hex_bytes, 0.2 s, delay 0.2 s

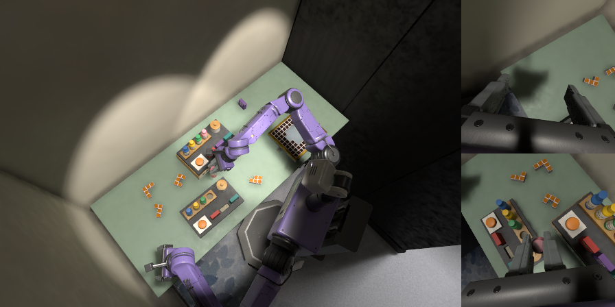R -21 1206 408, -48 86 -15, -29 0 96, 20. L -212 1201 20, -50 87 -1, -2 0 100, 94. Base. Camera 1444, 4 93 37, 100 -5 0

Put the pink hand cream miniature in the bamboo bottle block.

79972E9A78278007D1D03800800800800800800000800800800
